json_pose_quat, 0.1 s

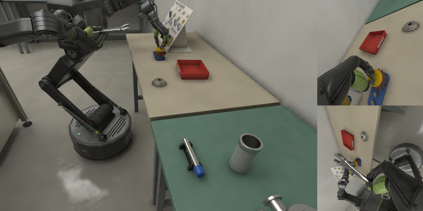R 329 -277 1103, -4 99 15, 31 15 -94, 1, tips 16 38 125, 24 54 126, 7 54 125, -10 43 55, -22 42 50. L 457 133 935, -1 -1 -100, -98 18 0, 12, tips 14 -33 124, 24 -60 126, 6 -59 125, -10 -42 56, -22 -42 51. Base. Camera 793 -919 1325, -23 75 -61, 94 33 4
{"right": {"position": [0.329, -0.277, 1.103], "rotation": [0.750, -0.642, -0.117, -0.106], "gripper": 0.001, "thumb": [0.016, 0.038, 0.125], "index": [0.024, 0.054, 0.126], "middle": [0.007, 0.054, 0.125], "ring": [-0.010, 0.043, 0.055], "little": [-0.022, 0.042, 0.050]}, "left": {"position": [0.457, 0.133, 0.935], "rotation": [0.006, 0.640, -0.768, 0.003], "gripper": 0.012, "thumb": [0.014, -0.033, 0.124], "index": [0.024, -0.060, 0.126], "middle": [0.006, -0.059, 0.125], "ring": [-0.010, -0.042, 0.056], "little": [-0.022, -0.042, 0.051]}, "base": [0.000, 0.000, 0.000]}

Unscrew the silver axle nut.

{"right": {"position": [0.329, -0.277, 1.104], "rotation": [0.750, -0.642, -0.118, -0.107], "gripper": 0.000, "thumb": [0.018, 0.050, 0.121], "index": [0.021, 0.043, 0.122], "middle": [0.007, 0.051, 0.123], "ring": [-0.010, 0.043, 0.056], "little": [-0.022, 0.042, 0.051]}, "left": {"position": [0.456, 0.132, 0.934], "rotation": [0.004, 0.802, -0.597, 0.000], "gripper": 0.000, "thumb": [0.017, -0.045, 0.120], "index": [0.022, -0.051, 0.123], "middle": [0.005, -0.054, 0.122], "ring": [-0.011, -0.043, 0.056]}}
